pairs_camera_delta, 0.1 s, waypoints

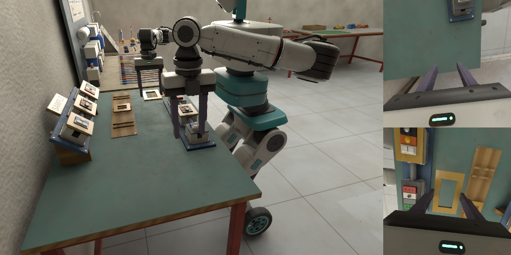R -196 -168 1114, 0 89 45, -96 13 -25, 83. L -7 10 641, 1 87 49, 96 -15 24, 62. Base. Camera 508, -1 -87 -49

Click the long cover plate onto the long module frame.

R: position x=+87 y=-34 z=+52 rotation rx=-2.2 ry=+0.6 rz=-1.3 grip=-10 | L: position x=+0 y=+0 z=+0 rotation rx=-0.2 ry=+0.3 rz=+0.3 | base forward=+0 left=+0 turn_left=+0.0
